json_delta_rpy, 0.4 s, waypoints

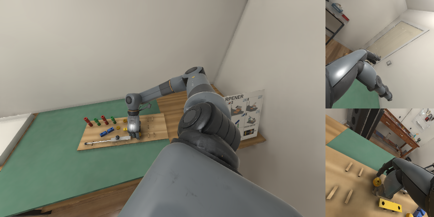R 409 -265 867, -1 0 -100, -50 86 1, 22, tips 17 19 123, 26 73 125, 6 44 75, -13 41 66. L 486 277 1347, 75 -67 -2, -66 -74 11, 96, tips 17 13 122, 29 -106 123, 6 -107 125, -18 -107 121. Base. Head -57 48. Camera 94 -66 1476, 37 -56 -74, -83 -55 0

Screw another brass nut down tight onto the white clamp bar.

{"right": {"position": {"x": 0.2, "y": -0.1, "z": -0.8}, "rotation": {"roll": 0.0, "pitch": -0.1, "yaw": 0.0}, "grip": 0.17, "thumb": {"thumb_x": 0.0, "thumb_y": 4.0, "thumb_z": 0.0}, "index": {"index_x": 0.0, "index_y": -5.0, "index_z": 0.0}, "middle": {"middle_x": 0.0, "middle_y": 0.0, "middle_z": 0.1}, "ring": {"ring_x": -0.2, "ring_y": -0.2, "ring_z": -0.5}}, "left": {"position": {"x": -0.1, "y": -0.1, "z": 0.0}}, "head": {"pan": 0.1, "tilt": 0.0}}
